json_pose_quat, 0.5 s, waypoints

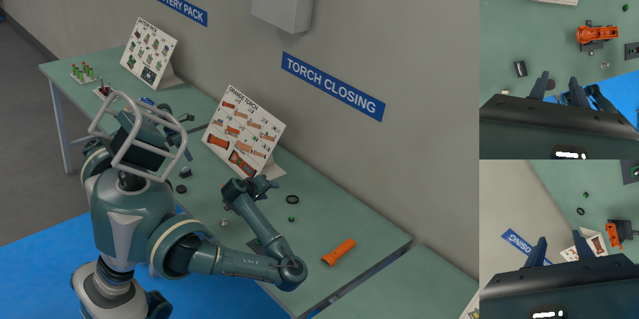R 478 -109 264, 87 12 -48, -49 36 -79, 50. L 451 345 158, 30 -35 -89, -39 -89 23, 40. Base. Camera -487 -1066 1339, 53 62 -58, 78 -62 5
{"right": {"position": [0.478, -0.109, 0.264], "rotation": [0.445, -0.511, 0.694, -0.245], "gripper": 0.050}, "left": {"position": [0.451, 0.345, 0.158], "rotation": [0.152, 0.955, -0.173, 0.185], "gripper": 0.040}, "base": [0.000, 0.000, 0.000]}

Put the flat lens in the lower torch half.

{"right": {"position": [0.471, -0.052, 0.205], "rotation": [0.309, -0.670, 0.591, -0.325]}, "left": {"position": [0.479, 0.411, 0.076], "rotation": [0.001, 0.984, -0.002, 0.180]}}
